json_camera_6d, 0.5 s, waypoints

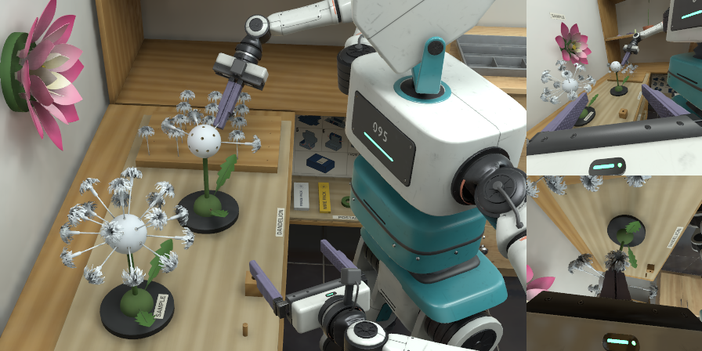R -108 -129 1734, -37 92 -11, 92 35 -18, 1. L 49 148 1239, -39 -41 83, 92 -23 32, 128. Base. Camera 1924, 1 -80 -60
{"right": {"position": [-0.108, -0.129, 1.734], "rotation": [0.127, 0.163, 0.978, 0.920, 0.348, -0.177], "gripper": 0.001}, "left": {"position": [0.049, 0.148, 1.239], "rotation": [-0.060, -0.884, -0.464, 0.919, -0.231, 0.321], "gripper": 0.128}, "base": [0.000, 0.000, 0.000]}

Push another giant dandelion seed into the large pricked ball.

{"right": {"position": [-0.114, -0.120, 1.721], "rotation": [0.127, 0.163, 0.979, 0.921, 0.348, -0.177], "gripper": 0.000}, "left": {"position": [0.049, 0.148, 1.239], "rotation": [-0.059, -0.883, -0.466, 0.919, -0.230, 0.320], "gripper": 0.128}, "base": [0.000, 0.000, 0.000]}
